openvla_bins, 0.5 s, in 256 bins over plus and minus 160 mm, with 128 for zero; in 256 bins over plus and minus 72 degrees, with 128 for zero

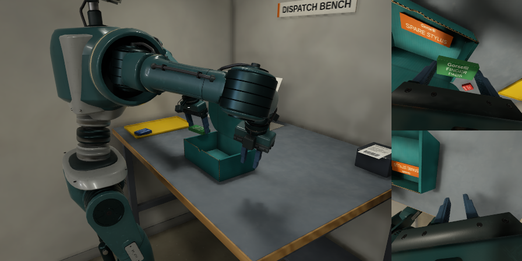R 168 96 909, -4 82 57, 83 35 -44, 31. L 13 -12 1214, 23 85 48, -66 -23 72, 88. Base. Camera 519, -3 -94 -33

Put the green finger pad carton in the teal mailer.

128 128 128 128 128 128 71 159 170 72 129 143 133 180 128 128 128
